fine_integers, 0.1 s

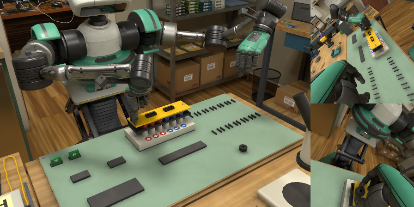R 479 -62 988, 0 -1 -100, -95 32 0, 10, tips 15 29 124, 15 65 126, 7 43 74, -10 40 66, -22 39 59. L 529 334 1063, 0 1 -100, -20 98 1, 11, tips 15 -29 124, 16 -65 126, 6 -43 74, -10 -40 66, -22 -39 60. Base. Camera 1207 -392 1475, -76 43 -49, 50 87 -3
47912,-6159,98753,18343,-25439,48,1038,1492,2870,12445,1535,6487,12557,651,4328,7441,-1008,4034,6619,-2158,3864,5933,52894,33395,106336,-3162,31237,107,1065,1470,-2865,12435,1562,-6545,12555,622,-4316,7412,-989,-4043,6565,-2160,-3855,5988,0,0,0

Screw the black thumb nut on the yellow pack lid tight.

47872,-6157,98822,16812,-26476,43,0,1538,3716,12255,1585,5932,12356,648,4333,7301,-1013,4003,6574,-2098,3918,5835,52879,33393,106346,-3162,31236,107,1091,1485,-2878,12440,1542,-6451,12551,613,-4325,7432,-996,-4047,6552,-2114,-3893,5945,3,10,3
